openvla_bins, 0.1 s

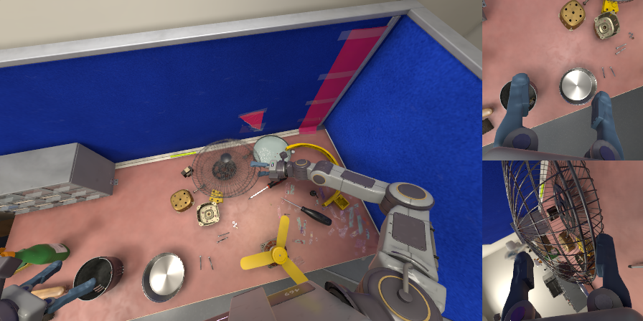R 66 36 684, -88 2 47, 41 53 74, 72. L -351 241 339, 11 0 99, 93 36 -10, 72. Base. Head -17 66. Camera 751, 0 -41 -91

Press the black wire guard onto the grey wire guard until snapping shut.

131 130 129 129 125 130 255 128 128 128 128 128 128 255 128 128 128 128 128
